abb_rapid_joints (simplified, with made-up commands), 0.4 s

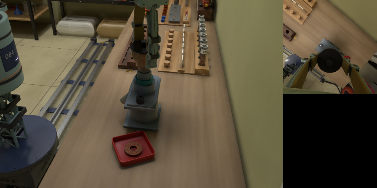R joints 21 41 86 0 53 127, 831 -315 253, 0 0 -100, 52 -86 0, 88. Torso joints 164. Camera 940 -1075 637, -13 81 -57, 99 16 1
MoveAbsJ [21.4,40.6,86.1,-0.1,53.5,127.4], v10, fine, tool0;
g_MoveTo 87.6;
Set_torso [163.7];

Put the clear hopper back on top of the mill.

MoveAbsJ [21.4,40.9,86.4,-0.1,52.8,127.5], v20, fine, tool0;
g_MoveTo 81.9;
